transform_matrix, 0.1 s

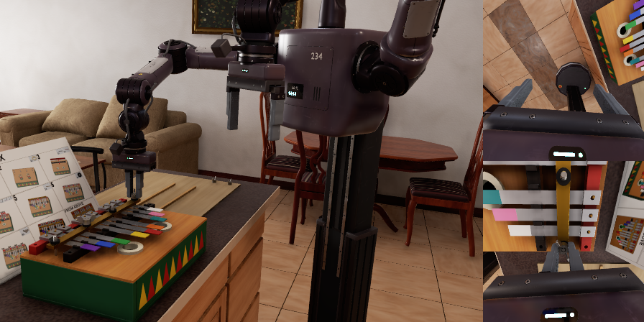R 487 -293 149, 0 0 -100, 61 -79 0, 16. L 477 185 411, 0 0 -100, 0 -100 0, 110. Base. Camera 1019 810 548, -62 -75 -24, -78 63 5
right matrix: 0.790 0.613 0.000 0.487 0.613 -0.790 -0.001 -0.293 0.000 0.001 -1.000 0.149; gripper: 0.016
left matrix: 1.000 0.000 -0.001 0.477 0.000 -1.000 0.001 0.185 -0.001 -0.001 -1.000 0.411; gripper: 0.110
base: 0.000 0.000 0.000

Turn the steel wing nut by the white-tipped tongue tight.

right matrix: 0.982 0.187 -0.001 0.487 0.187 -0.982 0.000 -0.293 -0.001 0.000 -1.000 0.150; gripper: 0.000
left matrix: 1.000 0.000 -0.001 0.477 0.000 -1.000 0.002 0.186 -0.001 -0.002 -1.000 0.410
